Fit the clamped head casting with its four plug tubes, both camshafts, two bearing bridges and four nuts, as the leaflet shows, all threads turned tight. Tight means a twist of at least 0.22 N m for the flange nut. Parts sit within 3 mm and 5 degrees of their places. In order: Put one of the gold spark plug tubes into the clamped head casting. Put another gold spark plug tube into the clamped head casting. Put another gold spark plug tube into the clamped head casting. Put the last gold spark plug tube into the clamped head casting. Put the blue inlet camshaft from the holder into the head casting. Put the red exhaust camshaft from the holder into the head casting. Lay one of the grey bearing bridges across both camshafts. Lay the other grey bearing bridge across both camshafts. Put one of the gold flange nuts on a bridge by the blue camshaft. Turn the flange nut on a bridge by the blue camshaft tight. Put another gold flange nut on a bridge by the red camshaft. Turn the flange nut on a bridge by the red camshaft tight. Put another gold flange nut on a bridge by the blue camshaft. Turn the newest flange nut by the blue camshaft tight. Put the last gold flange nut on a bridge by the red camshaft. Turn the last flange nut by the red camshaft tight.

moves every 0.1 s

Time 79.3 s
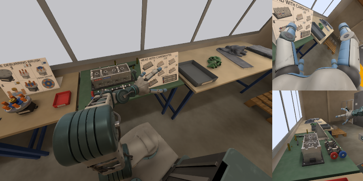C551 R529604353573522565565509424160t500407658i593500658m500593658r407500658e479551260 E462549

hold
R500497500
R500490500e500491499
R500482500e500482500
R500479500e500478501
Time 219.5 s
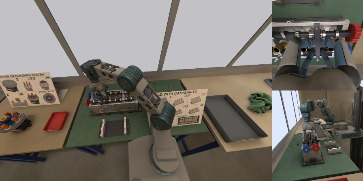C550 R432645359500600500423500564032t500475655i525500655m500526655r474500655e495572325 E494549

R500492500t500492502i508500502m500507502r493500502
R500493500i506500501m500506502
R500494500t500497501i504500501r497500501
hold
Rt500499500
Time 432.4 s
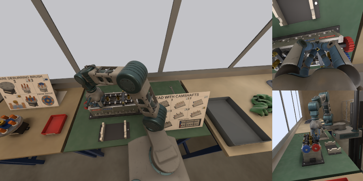C550 R434644336500600500443500582007t500487655i511500657m500514656r486500656e498557311 E494549

R501499501500556500500
R501499501500556500500
R501499501500556500500
R501499501500556500500
R501499501500556500500t500523485m499462470e500499499
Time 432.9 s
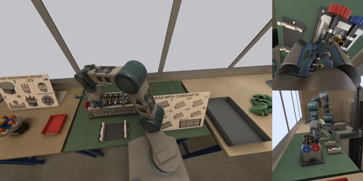C550 R434644337500600500543500590007t500487655i511500657m500514656r486500656e497556309 E494549

R501499500500556500500
R501499500500556500500
R501499500500556500500t500517490i471500480m499471481r529500480
R501499500500556500500t500505497i491500495m500491495r509500495
R501499499500550500500t500499500i501500500m500501500r499500500
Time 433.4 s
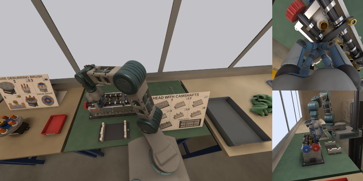C550 R434644337500600500600500507008t500487656i512500657m500514657r486500657e496555307 E494549

R500499499500530500500t500497500i503500500m500503500r497500500
Rt500496500i504500500m500504500r496500500
R500500500i503500499
hold
Ri505500500m500502500r498500500
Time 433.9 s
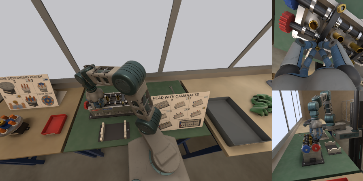C550 R434644337500600500598500480018t500482656i516500657m500519657r481500657e495555307 E494549

Rt500498501m500502500r498500500
R500500500500486500500
R500499500500463500500t500497501i502500500
R501499500500448500500m500501501r499500501
R501500500500445500500i501500500
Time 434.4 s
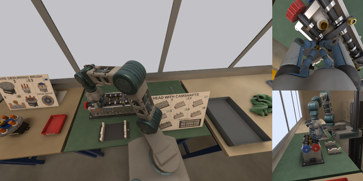C550 R434643337500600500596500527022t500479657i521500657m500521657r479500657e496555307 E494549

R500500500500445500500
R500500500500444500500
R501500500500444500500
R501500500500444500500
R500500500500444500500
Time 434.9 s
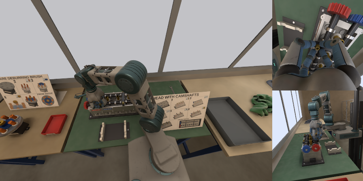C550 R434643337500600500525500597024t500479657i521500657m500521658r479500658e497556309 E494549

R500500500500444500500e503504506
R500500500500444500500
R500500500499445500500
R499500499499445500500
R500500500500444500500
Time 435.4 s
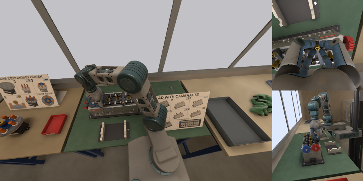C550 R434644336500600500428500570023t500479657i521500657m500521658r479500658e499558311 E494549

R501500500500444500500
R500499500500444500500
R500500500500444500500
R500500500500445500500
R500500500500445500500
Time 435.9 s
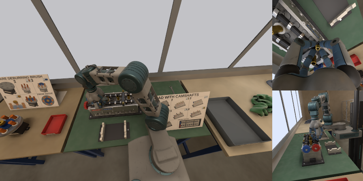C550 R434644337500600500404500472023t500479657i521500657m500521658r479500658e499559312 E494549

R500500500500444500500
R501500500500444500500
R500500500500444500500
R500500500500444500500
R500500500500445500500
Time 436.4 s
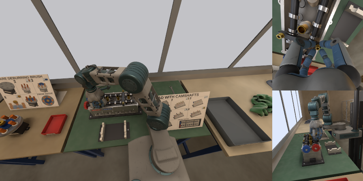C550 R434644337500600500467500406023t500479657i521500657m500521658r479500658e499560313 E494549

R500500500500445500500
R500500500500444501500m500498499r502500499
R500500500500444501500t500504500i496500500m500494499r506500499
R501499500500445500500m500494500r506500500
R500499500500459500500t500504500i496500500
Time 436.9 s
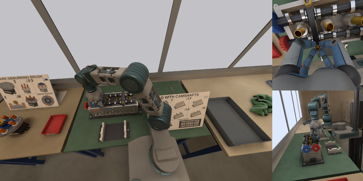C550 R434644337500600500573500431017t500481657i519500657m500517657r483500657e500561313 E494549

R500500500500481500500t500504500i496500500m500496500r504500500
Rt500504500i496500500m500495500r505500500
Rt500504500i496500500m500494499r501500499
Rt500501500i499500500m500499499r502500499
Rt500511494i483500490m500482489r519500489
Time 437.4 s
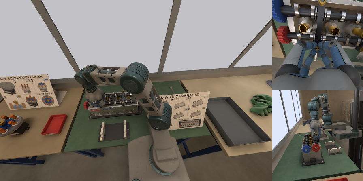C550 R434644336500600500583500445010t500485658i516500658m500514658r484500658e500561313 E494549

Rt500520487i470500479m500469478r533500478
R499501501
Rt500518489i472500481
Rt500518489i470500480m500469478r532500478
Rt500521487i467500476m500465474r536500474
Rt500523484i464500472m500462470r539500470
R500500501500505501500t500524483i462500470m500461468r540500468
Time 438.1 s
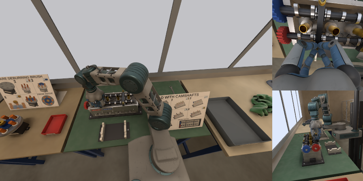C550 R434644337500600500583499444006t500487656i514500656m500513657r487500657e500561313 E494549

R500500501501525500500e502503500
R500500501501546500500
R500500501500555500500
R500500501500557500500
R500500501500557500500
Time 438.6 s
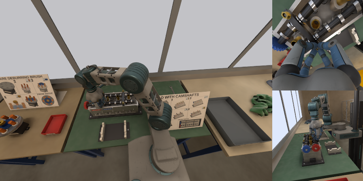C550 R434644337500600500510500400006t500488656i514500656m500513657r487500657e500561313 E494549

R500500501500556500500
R500500501500556500500
R500500501501557500500
R500500501501557499500
R500500501500557499500
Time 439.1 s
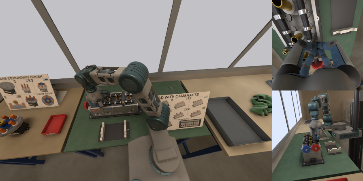C550 R434644337500600500418500442006t500487656i514500656m500512657r487500657e499559312 E494549

R500500501500556500500
R500500501500556500500
R500500501500557500500
R500500500500557500500
R500500500499556500500
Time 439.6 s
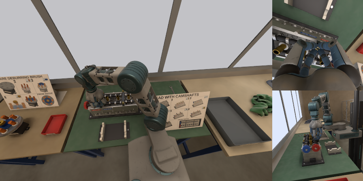C550 R434644337500600501405500533006t500487656i514500656m500512657r487500657e499558311 E494549

R500500500499556500500
R500500500500556500500
R500500500500556500500
R500500500500556500500
R500500500500556500500e500500500
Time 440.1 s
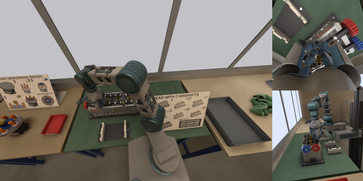C550 R434644337500600500482500598006t500487656i514500656m500512656r487500657e497557310 E494549

R500500500500556500500
R500500500500556501500
R499500500500556501500
R499500500500556500500
R499500500500556500500m500463470
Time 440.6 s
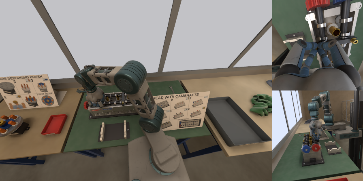C550 R434644337501600500583499556006t500487656i513500656m500512656r486500658e496556309 E494549

R499500500500556501500t500518490i472500481m500472481r531500479
R499500501500556501500t500505497i491500495m500491495r510500495
R499500501500551500500t500498500i501500500m500501500r498500500
R499500501500530500500t500496500i504500500m500503500r496500500
R500501500500510500500t500495500i505500500m500504499r495500500
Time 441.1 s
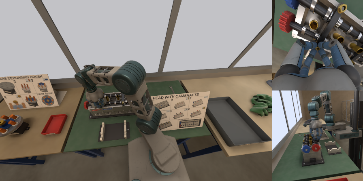C550 R434644337500600500598500480012t500484656i516500656m500516658r483500658e495555307 E494549

R500501500m500502499
Rt500499500
R500500500501494500500i503500501
R501499500500474500500i503500501
R501499500500454500500
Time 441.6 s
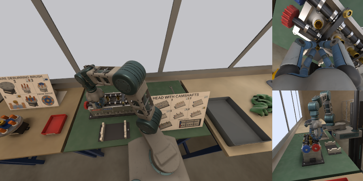C550 R434644337500600500600500497016t500482656i519500656m500517657r480500658e496555307 E494549

R500499501500446500500t500499500m500503500r498500499
R500499500500445500500t500498501m500504500
R500500500500444500500m500504501r499500500
R501500500500444500500t500498501
R500500500499444500500t500498501i501500501
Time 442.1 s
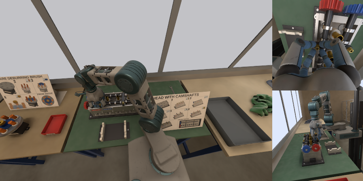C550 R434644337500600500544500590022t500480657i520500657m500521657r479500658e497556309 E494549

R500500500499444500500
R500500500500444500500
R500500500500444500500
R500500500500445500500
R500500500500445500500e504504504
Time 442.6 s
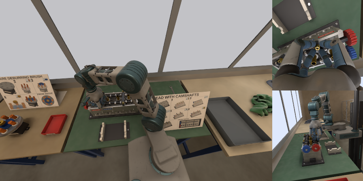C550 R434644337500600500444500583023t500479657i521500658m500521657r479500658e498557310 E494549

R500500500500444500500
R500500500500444500500
R500500500500444500500
R500500500500444500500
R496499500500444501500r501500499
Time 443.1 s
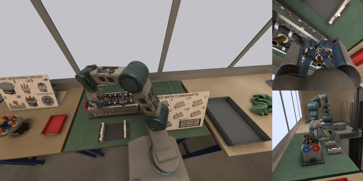C550 R436644337501600500400501494027t500479657i521500658m500525659r479500658e499559312 E494549

R491499499500443501500r501500499
R488499497500441502500m500494498
R485499494500440502500m500488496
R498501498500443500500m500496499
R503499502500444501500
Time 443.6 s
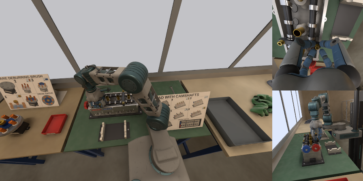C550 R434644336500600500457500410023t500478658i521500658m500521657r479500657e499560312 E494549

R501500502500444501500
R500500501500444500500m500501500
R501501500500444500500
R501501500500444500500t500505500i494500500m500495500r504500501
R500501500500444500500r504500500
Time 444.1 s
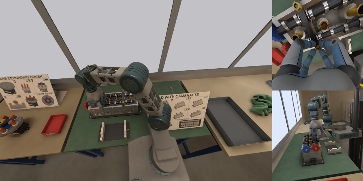C550 R434644337500600500557500418019t500481657i519500658m500520658r480500658e500560313 E494549

R499501500500450500500t500505500i494500500r505500500
R499501499500470500500t500505500i494500500m500495500r505500500
Ri494500500m500499500r505500500
Rt500500499i497500498m500498499r501500499
R499501500500500500500t500511493i480500488m500481489r518500489
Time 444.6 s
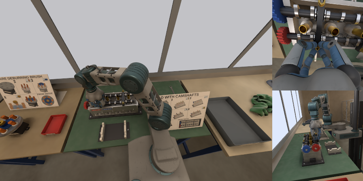C550 R434644337500600500583500444012t500485657i516500659m500516658r484500658e500561313 E494549

Rt500521486i466500475m500467477r532500477
Rt500527482i457500466m500460468r540500468
R499500500500505501500i458500466m500462469
R499500500500525501500t500525483i459500467m500463470r541500467
R498500500500545500500i461500468e500500500
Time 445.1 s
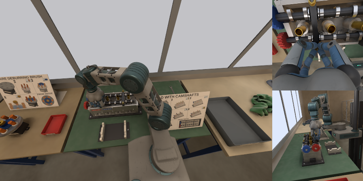C550 R435644337500600500573500432007t500486656i512500657m500512656r484500657e500561313 E494549

R498500500501554500500i464500471m500464471
R497499500501556500500i467500473
R497499500501557500500
R497499501501557500500
R497499501501557501500
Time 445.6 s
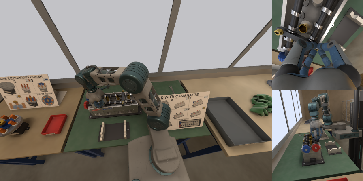C550 R435644336501600500480500402006t500487655i509500655m500513656r484500657e499560313 E494549

R497499502501558501500i468500475m499463470r540500468
R494499504501558501500i469500473
R494499506501559501500i471500475m500468473r546500466e498502502
R497499509501560500500
R501500510500560499500
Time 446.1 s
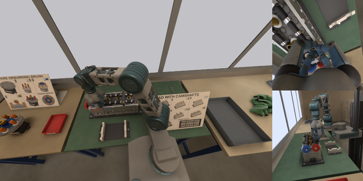C550 R433644335499600500403499476008t500481657i504500652m500508654r480500659e500559312 E494549

R506500511500561499500
R510500511500562498500
R511500506499561498500t500533480r536500470
R511500503499560498500
R510501500500559498500
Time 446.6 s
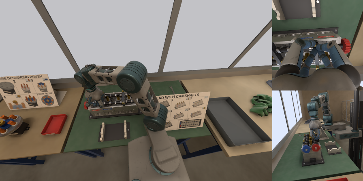C550 R433644337499600500434500575013t500477659i507500653m500509655r489500655e499558311 E494549

R509501498500558499500
R507501495500557499500
R506501494500557499500
R505501493500556499500
R503500492500556499500
